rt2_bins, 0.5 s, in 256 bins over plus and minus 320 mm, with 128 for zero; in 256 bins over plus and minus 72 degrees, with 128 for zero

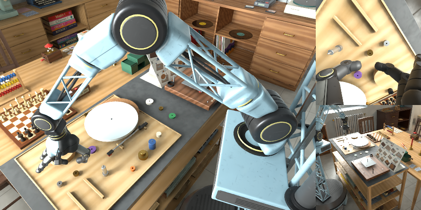R 736 214 919, -1 -1 -100, 91 42 -1, 33, tips 0 -30 158, 30 124 157, 0 27 160, -30 125 157. Base. Camera 223 590 1709, 25 -70 -67, -95 -32 -1

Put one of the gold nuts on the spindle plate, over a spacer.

0 129 130 111 128 128 128 200 128 128 128 128 128 128 128 128 128 128 128 128 128 128 128
